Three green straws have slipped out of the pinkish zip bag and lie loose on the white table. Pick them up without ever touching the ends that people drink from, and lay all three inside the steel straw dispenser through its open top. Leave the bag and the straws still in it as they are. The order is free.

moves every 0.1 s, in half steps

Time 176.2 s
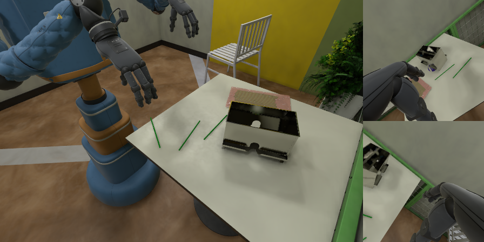C542 R466573360500600500575500433096t517487622i529606624m506607625r482607621e378559362 L495571472500600500425500567096t517513622i529394623m506393625r482393621e461559556

R496498500 L496498500
Lm500502500
Lm500519499r501511502
L498496501m500544486r504542495
Li500501500m500555464r505563468
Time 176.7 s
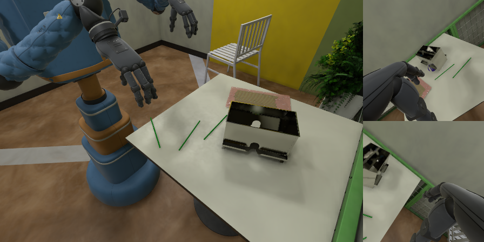C542 R465573360500600500575500433096t517487622i529606624m506607625r482607621e377559362 L495571472500600500425500567096t517513622i529394623m506406624r483401622e460559556

Lm500540458r503550450
Lm500517470r501523457
hold
Lm500502494r500501493
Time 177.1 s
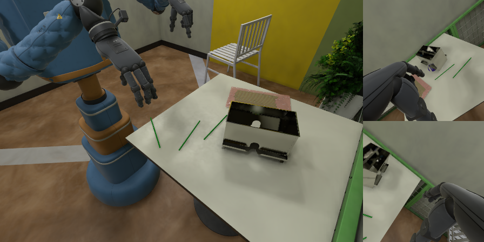C542 R465573360500600500575500433096t517487622i529606624m506607625r482607621e377559362 L495571472500600500425500567071t517513622i529395624m506456580r487461572e461559556

Li500501501m500501495r500499495
R488488488e491490482 L498492481500498500500t500494502i499511502
R472476469e475478461 L500484453500492500500t500489502i498516500
R459468456e467478460 L503476432500488500500t500488501i499513498
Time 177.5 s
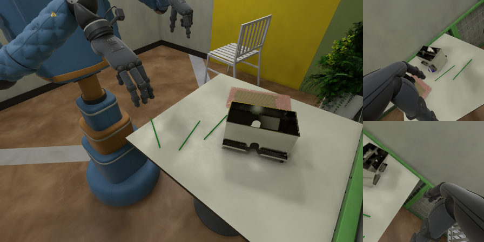C542 R463571357500600500575500433096t517487622i529606623m506607625r482607621e375557358 L496570468499600500424500565060t517507624i528406625m506457575r487460567e467558552

R454464451e466484466 L504474425499488498500t500489499i499510492e565502413
R452462452 L506474424499488498500t500490494i499511486e554516396
R448458447 L504472416500486500500t500488487i499511487e555502389
R445454442 L504468407500484500500t500489485i499510492e561474391
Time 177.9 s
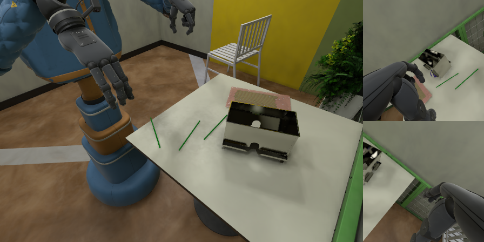C542 R453563346500600500575500433096t517487622i529606623m506607625r482607621e367553350 L497564450499600500417499556035t517491618i527422611m506457575r487460567e480558530

R446456444 L505466404499484498500t500490490i499510498e557458397
R452462450 L505468404499486498500t500490496i499511500e547452400
R460466459 L505468404497486499500t500490499e538446404
R469474468 L506468406497484499500t500489499i499505499e528442406
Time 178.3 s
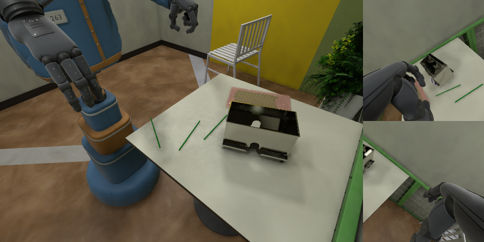C542 R443555334500600500575500434096t517487622i529606623m506607625r482607621e359550344 L499558428500600500411500546016t517478608i526435609m506457575r487460567e491547507

R481486485500500500500 L506468406498484501500i500503500e522436412
R492494497 L507468408498486501500t500497500i500501500e514432413
R498498501 L506470415499486498500t500502499i499506498m500500499r500500499e506434420
L505474422499488498500t500502500i500501500m500499500r500500501e498442428
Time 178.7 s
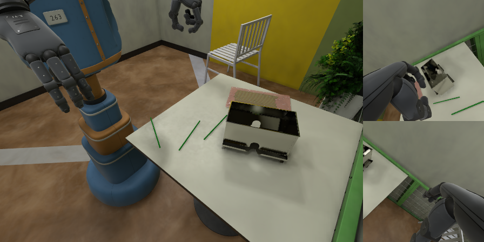C542 R440553332500600500575500434096t517487622i529606623m506607625r482607621e357549343 L501552408500600501406500535008t517472608i525438609m506457575r487460566e494532488

L504478434497490499500t500497500r500500501e491460435
L503482450497492499500t501494498i500504498m500500499r500500499
L501488475t500499500i500499500m500500501r500500499
Lt500499500i500501500m500501500
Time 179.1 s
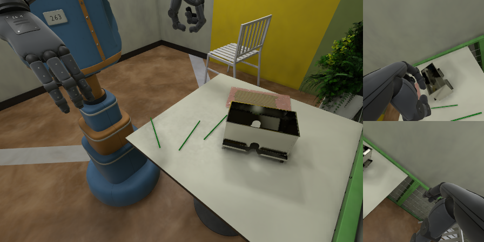C542 R440553332500600500575500434096t517487622i529606623m506607625r482607621e357549343 L502548396500600500404500529004t518469606i525441607m506456574r487460566e492526477

Li500497501m500500501r500500501
Li500498501
hold
hold
R496496502 L496496502
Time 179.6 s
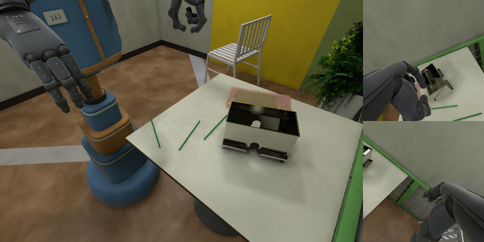C542 R441553332500600500575500433096t517487622i529606623m506607625r482607621e357549343 L502548396501600500404501529005t518469607i525438609m506456575r487460567e492526477

hold
R497496504 L497496504
hold
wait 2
R498498501 L498500501
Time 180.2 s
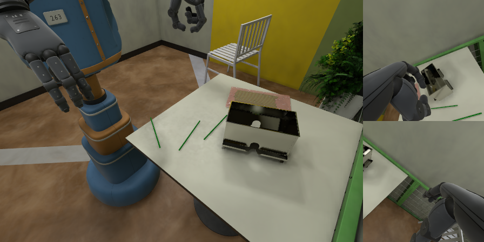C542 R440553332500600500575500434096t517487622i529606623m506607625r482607621e357549343 L502548397500600500404501529005t518469607i525438609m506456575r487460567e492526477

R498504501e504510503 L498504501e497514495
R498512501e505520502 L497512504e497526493
R499518503e505526502 L499518503e497534493
R499522503e505530502 L501522502e496538491
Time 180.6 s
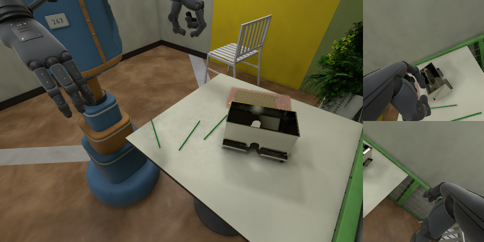C542 R440557332500600500575500433096t517487622i529606623m506607625r482607621e358552344 L502552396500600500404500529005t518469607i525438609m506456575r487460567e492531476

R499528503e504536500 L499528503e498544492
R499536503e506542499 L496536502e498550492
R499540503e504546500 L498542501e498554492
R499546503e503548501 L499546503e498556492
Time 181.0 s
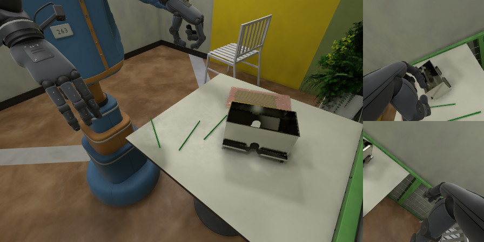C542 R440566332500600500575500434096t517487622i529606623m506607625r482607621e358562344 L502561396500600500404500529005t518469607i525438609m506456575r487460567e492542475

R499544503e503548501 L497546504e499554494
R498540501e504546500 L496542502e500550491
R498538501e505544497 L498536501e500548491
R498536501e505544497 L499536503e502548490
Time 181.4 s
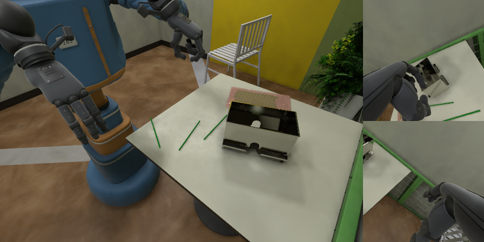C542 R440576332500600500575500434096t517487622i529606623m506607625r482607621e359572344 L502571396501600500404501529005t518469607i525438609m506456575r487460567e492554474

R498538501e505544497 L499540503501498502500e503548492
R499538503e505544497 L499538503e503544492
R499538503e505544497 L498536501500500500500e504542494
R499534503e507542497 L498534501e507538497
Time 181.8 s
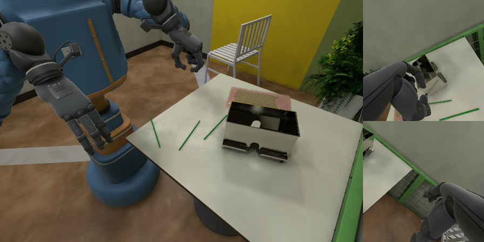C542 R441585332500600500575500433096t517487622i529606623m506607625r482607621e360582343 L502580396500600500404500529005t518469607i525438609m506456575r487460567e493565473

R499538503e507544497 L499538503e510538497
R499538503e507544497 L499538503e510536497
R498536501e507542497 L499536503e510532497
R498534501e506540495 L499534503e513530498
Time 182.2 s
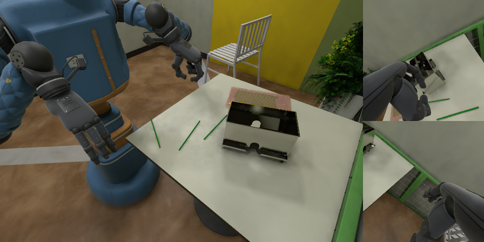C542 R441594332500600500575500433096t517487622i529606623m506607625r482607621e361592342 L502589396500600500404500529005t518469607i525438609m506456575r487460567e495573473

R498538501e506544495 L498538501e513532498
R498538501e507546497 L498538501e513532498
R499536503e509544496 L501536502e513530498
R499536503e508544494 L499536503e513530498
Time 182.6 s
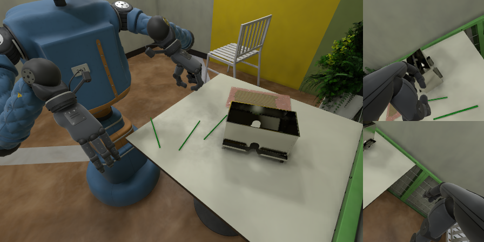C542 R441603332500600500575500434096t517487622i529606623m506607625r482607621e362602341 L502598396500600500404500529005t518469607i525438609m506456575r487460567e498580473

R498536501e508544494 L498538501e513532496
R498540501e508546494 L498540501e514532498
R499540503e508546494 L499538503e514532498
R499540503e508548494 L499538503e514532498
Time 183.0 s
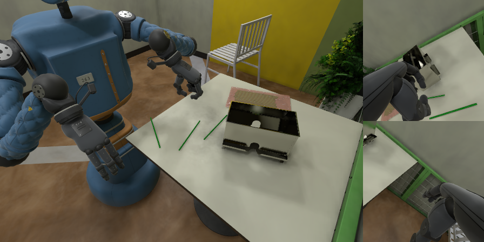C542 R441612332500600500575500434096t517487622i529606623m506607625r482607621e363613340 L502607396500600500404500529005t518469607i525438609m506456575r487460567e501587473

R498538501e510546493 L498538501e513532496
R498538501e510548493 L498540501e513532496
R498540501e508548494 L499540503e514532498
R499538503e510546493 L499538503e516530497
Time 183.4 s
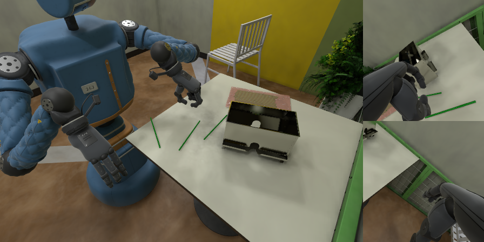C542 R441622332500600500575500434096t517487622i529606623m506607625r482607621e364624338 L502617396500600500404500529005t518469607i525438609m506456575r487460567e505594473

R499536503e512546492 L498536501e515530495
R498538501e512546492 L498536501e515530495
R498540501e507548492 L499542503e516532497
R498540501e508544489 L499540503e515532495
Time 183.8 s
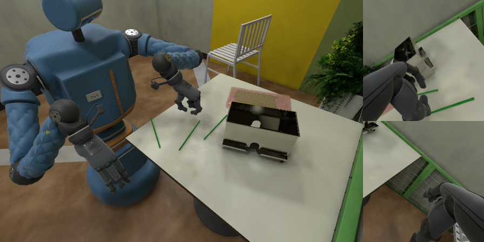C542 R441631332500600500575500433096t517487622i529606623m506607625r482607621e366634336 L502626396500600500404500529005t518469607i525438609m506456575r487460567e508601472

R499538503e507544488 L498538501e515530495
R499538503e504538485 L498538501e515530495
R499536503e500534482 L499536503e515530495
R498534501e501530479 L497534504e515528495
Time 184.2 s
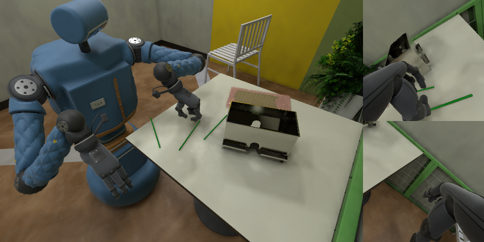C542 R441640332500600500575500433096t517487622i529606623m506607625r482607621e367643333 L502635396500600500404500529005t518469607i525438609m506456575r487460567e512608471

R496536502e500530478 L498534501e516528492
R497538504e498532477 L498536501e516530492
R498536501e500530478 L499538503e516530492
R499530503e505528478 L497532504e516528492
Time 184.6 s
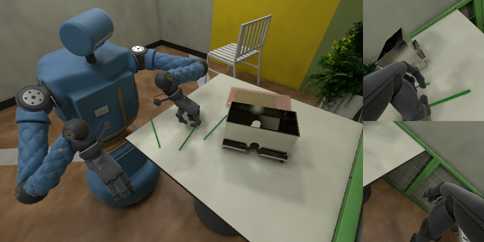C542 R441649332500600500575500433096t517487622i529606623m506607625r482607621e366650328 L502644396500600500404500529005t518469607i525438609m506456575r487460567e516614470

R498526501e507528479 L496524502e515526490
R496520502e507522483 L498518501e514520491
R496512502e503514488 L499512503e509512496
R499504503e499506494 L497506504
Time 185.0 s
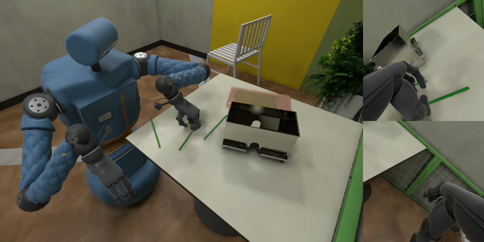C542 R440653332500600500575500433096t517487622i529606623m506607625r482607621e368654324 L502648396500600500404500529005t518469607i525438609m506456575r487460567e518618468

R499500503
hold
hold
hold
hold
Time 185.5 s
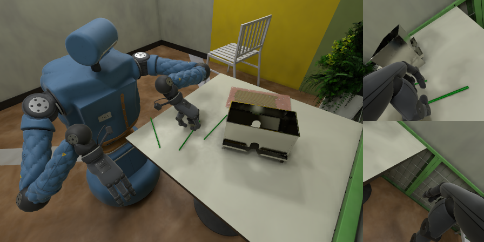C542 R440653332500600500575500433096t517487622i529606623m506607625r482607621e367654323 L502648397500600500404500529005t518469607i525438609m506456575r487460567e519618468

L499518503e503498507
L500538504e504496513
L502546504e502498514
L502544504e502496513
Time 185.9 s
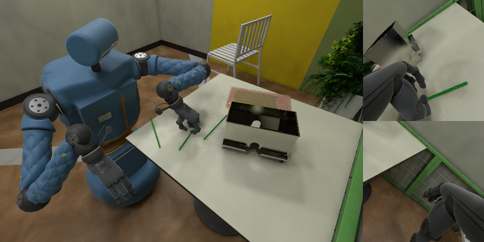C542 R440653332500600500575500434096t517487622i529606623m506607625r482607621e368654323 L502655397500600500404500529005t518469607i525438609m506456575r487460567e519617470

L499538503e503494507
L501530502e502492504
L501520502e501496502
L498510501
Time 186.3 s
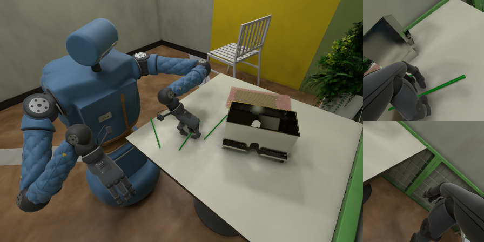C542 R440653332500600500575500433096t517487622i529606623m506607625r482607621e368655323 L503662397500600500404500529005t518469607i525438609m506456575r487460567e519615472

hold
hold
Lt500498500i500503500
Lt500495500i500505500
hold
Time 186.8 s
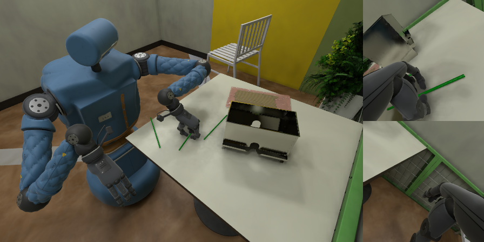C542 R440653332500600500575500434096t517487622i529606623m506607625r482607621e368655323 L503663397500600500404500529001t518466607i525442608m506456575r487460567e519616471

Li500504500
Lt500498501i500504501
Lt500498501i500504501
L499500503t500497500i500504500
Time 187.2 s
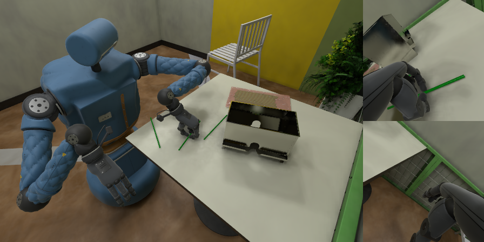C542 R440653332500600500575500434096t517487622i529606623m506607625r482607621e368655323 L502663397500600500404500529000t518463608i525446609m506456575r487460567e519616471

Lt500496500i500502500
L499500503t500499499i500502499m500500499r500500499
Lt501498498i500504497m500500497r500500497
hold
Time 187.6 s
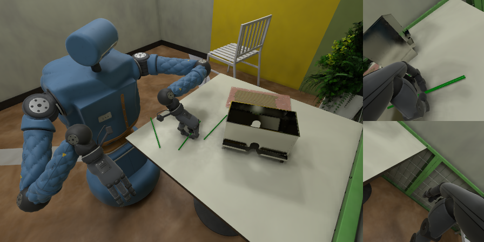C542 R440653332500600500575500434096t517487622i529606623m506607625r482607621e368655323 L502663397500600500404500529000t518463607i524447609m506456574r487460566e519616471

Lt500497499m500500497r500500497
Lm500500497r500500497
hold
Li500504499m500500497r500500497
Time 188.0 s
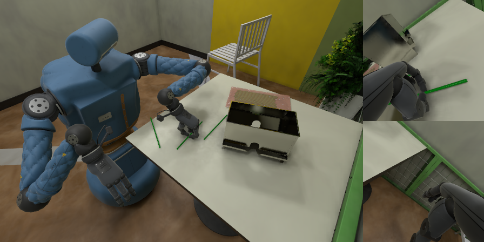C542 R440653332500600500575500434096t517487622i529606623m506607625r482607621e368655323 L502663397500600500404500529000t517463607i524447608m506456570r487460562e519616471

L498496501
L498484501t501497499m500500497r500499498
L501470502e501474502
L505448502e500452504
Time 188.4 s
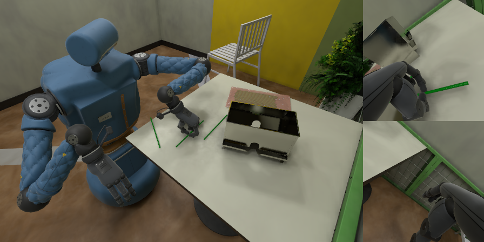C542 R440653332500600500575500433096t517487622i529606623m506607625r482607621e368655323 L503659397500600500404500529000t517463607i524448609m506456567r487459559e519613472

L513430498m500500498r500499498e499452507
L527416496e498456510
L539408494e494438516
L546406494e492438515
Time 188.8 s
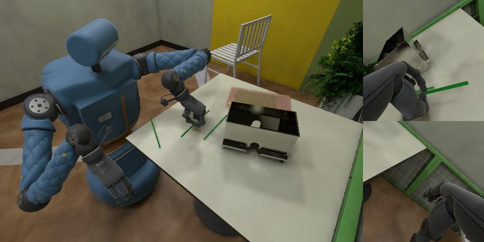C542 R440653332500600500575500433096t517487622i529606623m506607625r482607621e368655323 L510640396500600500404500529000t517463607i524448609m506456565r487458558e519600474

L548404493e492454511
L551408491499504498500e493466508
L557412490499510498500
L565426491499520498500
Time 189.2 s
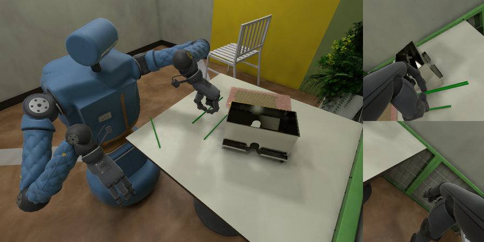C542 R440653332500600500575500434096t517487622i529606623m506607625r482607621e368655323 L522621394500600500406500534000t517463607i524447609m506456565r487458558e517591477

L568440489499530498500
L565458491498534496500
L558472492496536495500
L552484493495536494500
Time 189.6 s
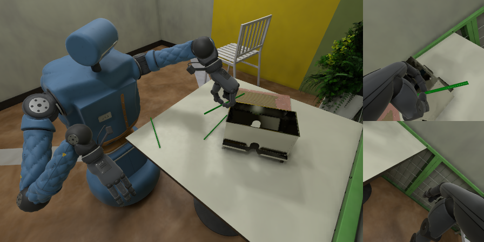C542 R440653332500600500575500433096t517487622i529606623m506607625r482607621e368655323 L537613391502600498418502558000t517463607i524447609m506456565r487458558e517591480

L548490493495536494500
L546496494495536494500
L544498494495534494500
L542500495495534494500
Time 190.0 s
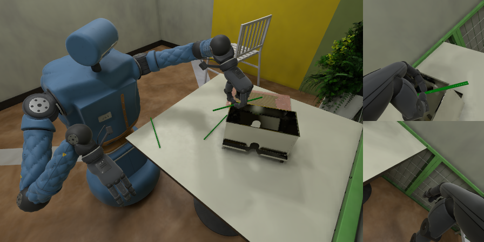C542 R440653332500600500575500433096t517487622i529606623m506607625r482607621e368655323 L547612389505600494437508577000t517463607i524447609m506456565r487458558e518595483

L541500493493536495500
L544502494494536496500
L544502494494536496500
L541502493496536497500
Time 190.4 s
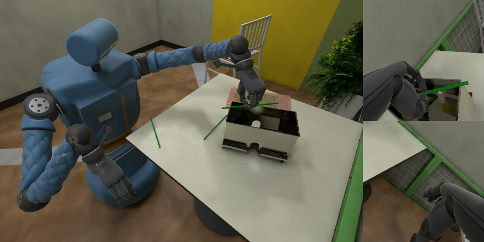C542 R440653332500600500575500433096t517487622i529606623m506607625r482607621e368655323 L557613387505599488461513591000t517463607i524447609m506456565r487458558e519599482

L541500493496534497500
L539500494497532499500
L538502495499530498500
L531502496499526498500
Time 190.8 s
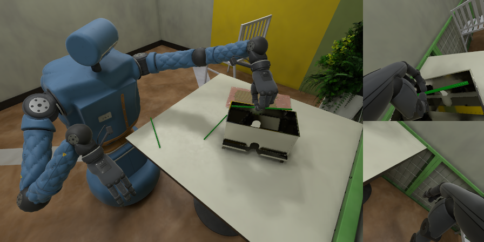C542 R440653332500600500575500433096t517487622i529606623m506607625r482607621e368655323 L567614386502599486484514598000t517463607i524447609m506456565r487458558e518600471

L522500496499522498500i500504497
L509498500
hold
hold
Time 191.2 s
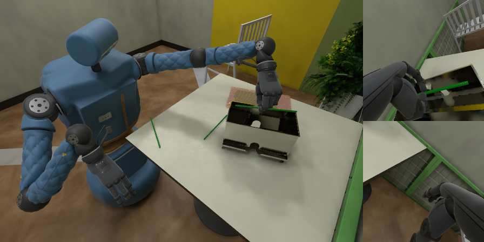C542 R440653332500600500575500434096t517487622i529606623m506607625r482607621e368655323 L569614385501599485492515599000t517463607i524448609m506456565r487458558e516597463

L496498502502500499500
hold
hold
hold
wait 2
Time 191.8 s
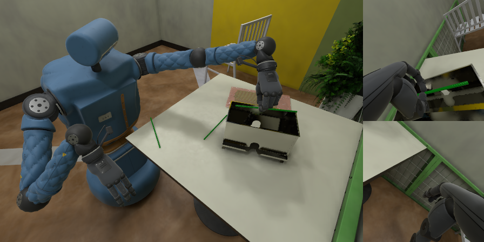C542 R440653332500600500575500433096t517487622i529606623m506607625r482607621e368655323 L569614385502599486492514599000t517463607i524448609m506456565r487458558e515597463

L493498503
hold
hold
hold
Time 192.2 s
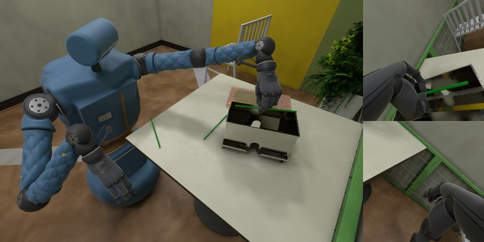C542 R440653332500600500575500433096t517487622i529606623m506607625r482607621e368655323 L569614385502599486492514599000t517463607i524448609m506456565r487458558e516597463

L496528502501502502500
L497560499504506503500
L499582498510504502500
L496586497516502501500
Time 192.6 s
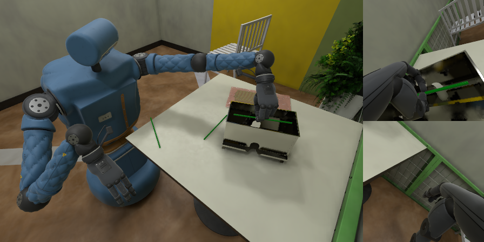C542 R440653332500600500575500433096t517487622i529606623m506607625r482607621e368655323 L569629385500600492494508599000t517463607i524448609m506456565r487458558e517603463

L496582500515500499500
L494572501513500498500
L495560503e501522493
L494544501503500501500e500518496
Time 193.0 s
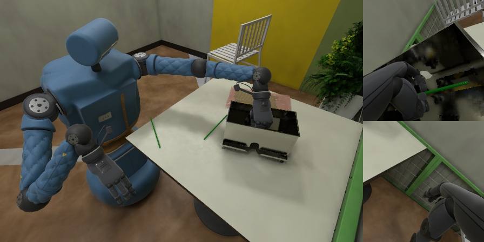C542 R440653332500600500575500434096t517487622i529606623m506607625r482607621e368655323 L569643384500600499494501600000t517463607i524448609m506456565r487458558e517609462

L497520504e497512493
hold
L495496503
L495498503
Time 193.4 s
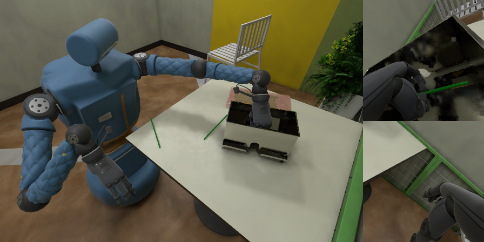C542 R440653332500600500575500434096t517487622i529606623m506607625r482607621e368655323 L569646385500600500494500600000t517463607i524448609m506456565r487458558e517611462

Lt502498499
L496496502t501499500i500501499
L496494502499500498500t500501500i500499500
L496492502i500498500
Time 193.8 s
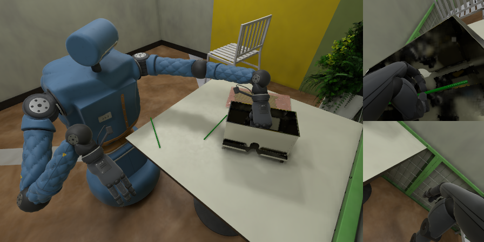C542 R440653332500600500575500434096t517487622i529606623m506607625r482607621e368655323 L569646384500600500494500600000t517463607i524447609m506456565r487458558e517611462

Lt499502500i500498500
L495492503t500505500i501494500m500500502r500501502
L495486503t500506500i501492500m500500506r500501505
L497466504t500504500m500500506r500501505
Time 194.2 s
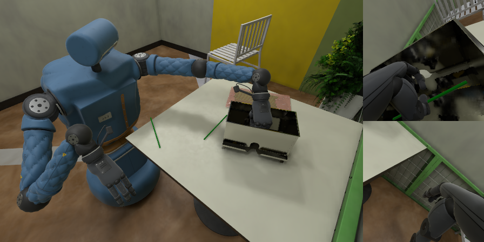C542 R440653332500600500575500434096t517487622i529606623m506607625r482607621e368655323 L569645385500600499494501600003t517468607i525441609m506456567r487459560e517610463

L497444504496500500500m500500506r500501506
L495418503488500499500m500500504
L492402506484500499500m500500503r500500503
L486396509484502499500
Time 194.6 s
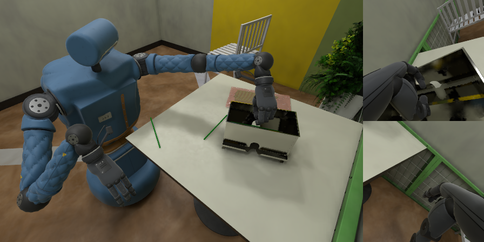C542 R440653332500600500575500434096t517487622i529606623m506607625r482607621e368655323 L569628385501600492494508600006t517470607i525438609m506456574r487460566e517604463

L476402509487506500500m500500501
L446426513494514501500e501478526
L417458518502520499500e509498547
L404488522508524498500e511512546
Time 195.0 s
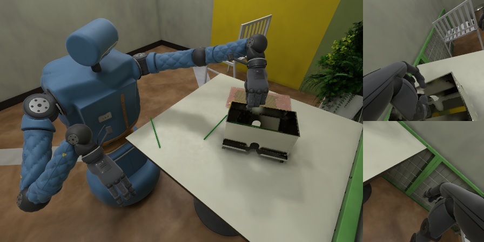C542 R440653332500600500575500434096t517487622i529606623m506607625r482607621e368655323 L555612388500599488506512599006t517470607i525438609m506456575r487460566e518600471

L399512520513526500500e508518534
L399526520515526499500e507518528
L400530519515526499500
L400534519511526499500
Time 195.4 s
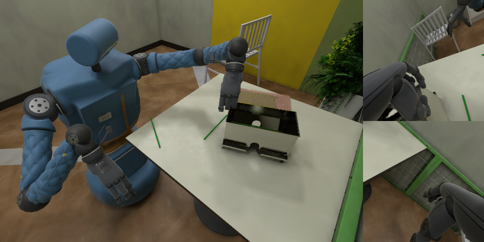C542 R440653332500600500575500434096t517487622i529606623m506607625r482607621e368655323 L533618392501600498526502597006t517470607i525438609m506456575r487460566e520603480

L400538519504526500500
L403538520503526501500
L403538520501528502500
L403538520501528502500e502524517
